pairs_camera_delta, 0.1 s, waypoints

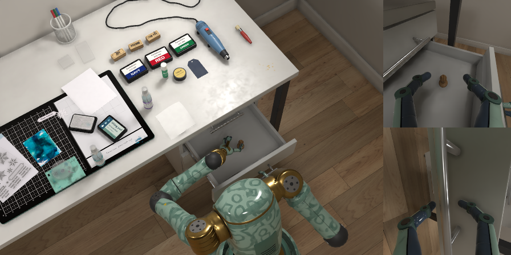R 290 207 2029, -54 -26 80, -34 -80 -50, 30, tips 0 -21 96, 0 20 97. L 179 57 1969, 56 -41 72, 79 53 -32, 44, tips 0 28 96, 0 -27 97. Camera 2324, -5 -47 -88

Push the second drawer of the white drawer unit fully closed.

R: position x=+0 y=+0 z=+0 rotation rx=+0.1 ry=+0.2 rz=+0.4 grip=+1 thumb thumb_x=+0 thumb_y=+0 thumb_z=+0 index index_x=+0 index_y=+1 index_z=+0 | L: position x=-2 y=-1 z=-8 rotation rx=-0.5 ry=+0.1 rz=-0.5 grip=+1 thumb thumb_x=+0 thumb_y=+0 thumb_z=+0 index index_x=+0 index_y=+0 index_z=+0
